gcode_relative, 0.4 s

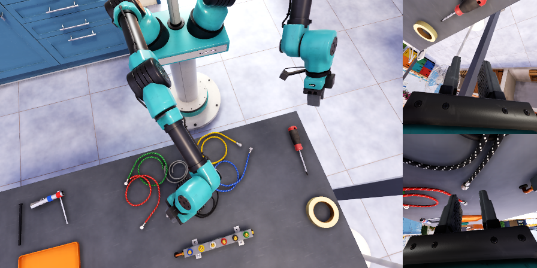R 882 -194 909, 17 -46 -87, 93 37 -2, 30. L 645 369 1060, 51 13 -85, -63 73 -27, 30. Camera 906 -84 1769, -32 6 -95, 25 97 -2

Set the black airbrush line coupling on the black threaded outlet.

T1 G91 G1 X5.5 Y-11.8 Z-16.2 A-0.6 B-0.2 C0.0 S37.5
T2 G91 G1 X0.0 Y-0.1 Z0.0
